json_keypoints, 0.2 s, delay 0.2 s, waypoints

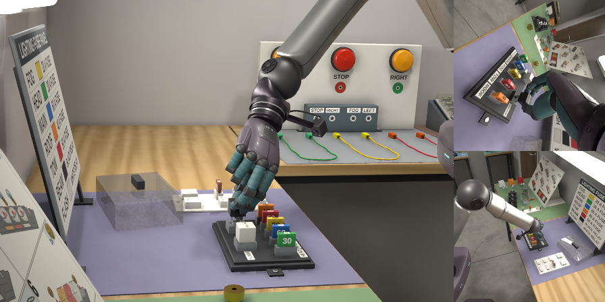R 526 340 915, 46 16 -87, -32 95 0, 20, tips 15 29 123, 24 64 125, 6 64 125, -10 42 56, -22 42 51. Camera 407 1306 1231, 14 -96 -23, -99 -15 3
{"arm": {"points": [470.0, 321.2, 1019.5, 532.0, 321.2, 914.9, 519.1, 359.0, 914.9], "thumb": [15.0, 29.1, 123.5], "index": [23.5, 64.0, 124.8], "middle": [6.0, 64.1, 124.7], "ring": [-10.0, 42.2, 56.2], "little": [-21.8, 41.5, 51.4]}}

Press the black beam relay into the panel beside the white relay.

{"arm": {"points": [469.1, 322.3, 1009.6, 529.7, 327.9, 905.4, 522.0, 352.0, 905.3], "thumb": [19.0, 61.7, 109.0], "index": [21.6, 47.6, 118.3], "middle": [5.3, 47.6, 117.3], "ring": [-9.6, 41.1, 57.4], "little": [-21.2, 40.7, 52.1]}}
